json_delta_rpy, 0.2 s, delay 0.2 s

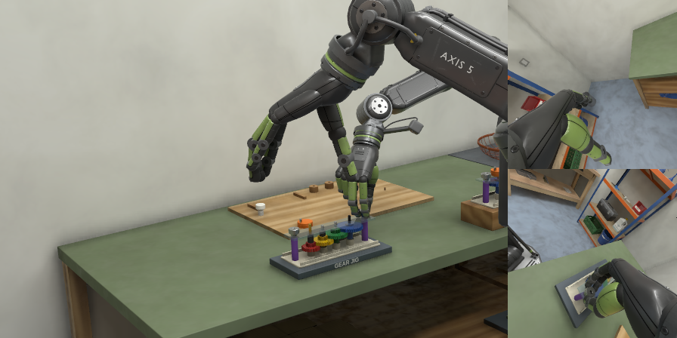R 398 -215 940, 1 1 -100, 16 99 1, 12, tips 15 31 124, 24 58 125, 6 59 125, -10 41 57, -22 41 52. L 312 474 1224, 0 0 -100, -100 0 0, 96, tips 15 12 123, 21 -106 124, 4 -106 125, -13 -107 122, -28 -104 102. Base. Camera 6 1472 1517, 34 -90 -26, -94 -34 -6

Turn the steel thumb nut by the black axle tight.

{"right": {"position": {"x": 0.0, "y": -0.1, "z": -0.5}, "rotation": {"roll": -0.3, "pitch": 0.1, "yaw": -0.1}, "grip": 0.14, "thumb": {"thumb_x": -1.9, "thumb_y": -13.2, "thumb_z": 3.1}, "index": {"index_x": 1.3, "index_y": 6.9, "index_z": 1.7}, "middle": {"middle_x": 0.1, "middle_y": 6.8, "middle_z": 2.1}, "little": {"little_x": -0.4, "little_y": -1.0, "little_z": 1.1}}}
